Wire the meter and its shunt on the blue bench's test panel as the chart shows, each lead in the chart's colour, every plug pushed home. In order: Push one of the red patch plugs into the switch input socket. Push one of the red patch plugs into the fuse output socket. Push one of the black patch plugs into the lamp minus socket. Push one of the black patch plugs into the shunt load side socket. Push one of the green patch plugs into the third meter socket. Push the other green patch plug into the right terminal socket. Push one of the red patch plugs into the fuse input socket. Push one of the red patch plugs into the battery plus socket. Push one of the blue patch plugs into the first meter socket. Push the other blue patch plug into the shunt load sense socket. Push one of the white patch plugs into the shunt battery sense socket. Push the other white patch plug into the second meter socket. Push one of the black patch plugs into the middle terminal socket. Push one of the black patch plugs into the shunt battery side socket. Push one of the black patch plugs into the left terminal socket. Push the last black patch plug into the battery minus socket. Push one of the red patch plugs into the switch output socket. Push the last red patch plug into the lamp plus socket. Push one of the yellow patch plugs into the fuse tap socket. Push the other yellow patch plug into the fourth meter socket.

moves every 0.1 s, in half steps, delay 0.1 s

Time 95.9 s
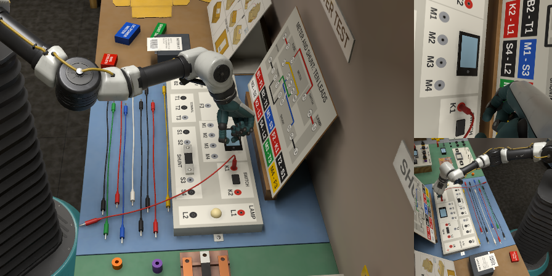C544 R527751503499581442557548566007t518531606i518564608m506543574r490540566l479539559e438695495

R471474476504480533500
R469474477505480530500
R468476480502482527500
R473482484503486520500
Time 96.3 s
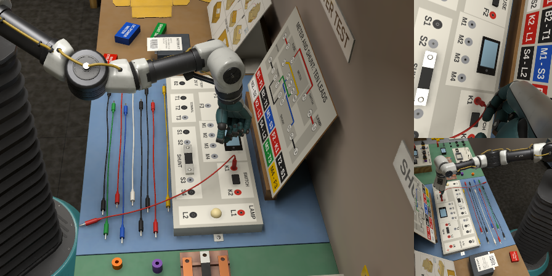C544 R522746499489582443536557574007t518531606i518564608m506543574r490540566l479539559e442694502

R479486489501492513500
R486492497501496506500
R491494501
hold
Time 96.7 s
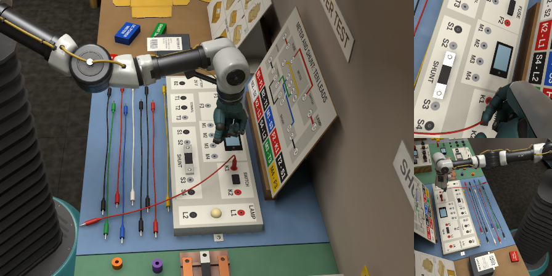C544 R519744496484581444525558577007t518531606i518564608m506543574r490540566l479539559e444693505

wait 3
R493496500
R490494499
R488494500
hold
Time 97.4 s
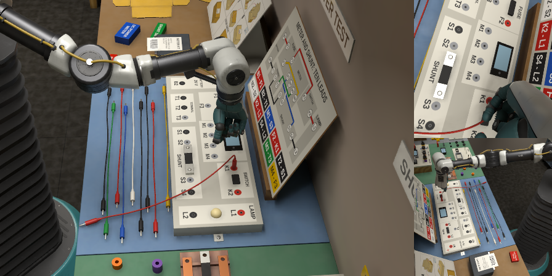C544 R519744496484581444524558577007t518531606i518564608m506543574r490540566l479539559e444692504

hold
hold
B500499501
B502493510
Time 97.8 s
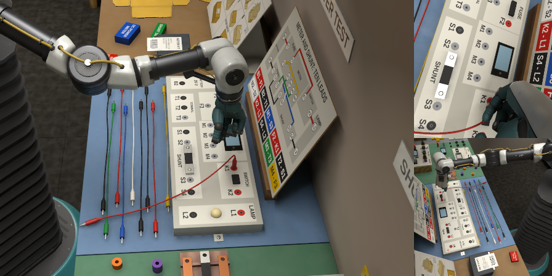C544 R518744496484581444525558577007t518531606i518564608m506543574r490540566l479539559e443692503

B504484523
B505478532
R504504500 B505480528
R501500502498500501500 B503490514
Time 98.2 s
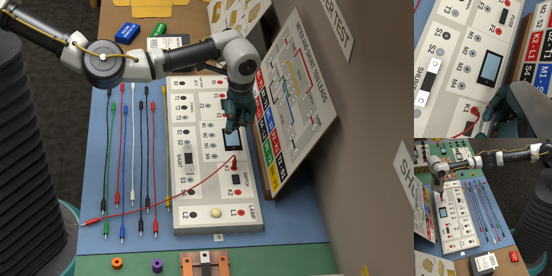C544 R528744505489581443519558579007t518531606i518564608m506543574r490540566l479539559e452692507

hold
hold
R477484500
hold
